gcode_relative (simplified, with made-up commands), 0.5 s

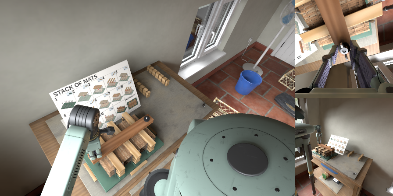R 521 -72 185, 0 0 -100, -65 76 0, 29. Base. Camera 294 171 891, 13 -64 -76, -94 -31 11

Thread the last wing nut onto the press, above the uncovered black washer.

G91 G1 X-8.8 Y-14.6 Z39.0 A-0.1 B0.5 C1.1 S44.2
